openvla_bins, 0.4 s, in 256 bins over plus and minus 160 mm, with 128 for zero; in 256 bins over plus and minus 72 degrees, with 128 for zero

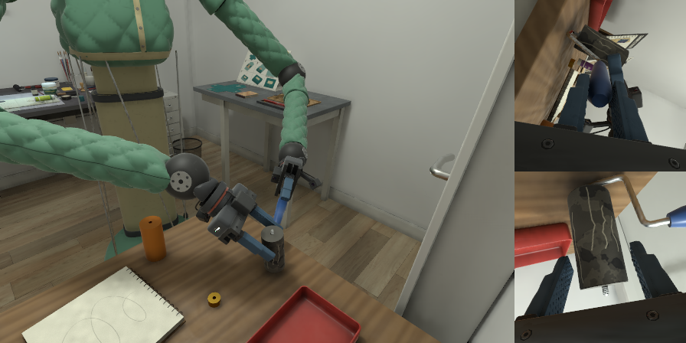R 29 137 561, 78 61 14, 29 -54 79, 60. L 65 73 699, -20 57 -80, 20 -77 -60, 23. Base. Camera 472, 3 -88 -48

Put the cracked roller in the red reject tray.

132 131 129 128 128 128 138 128 128 128 128 128 128 32 128 128 128
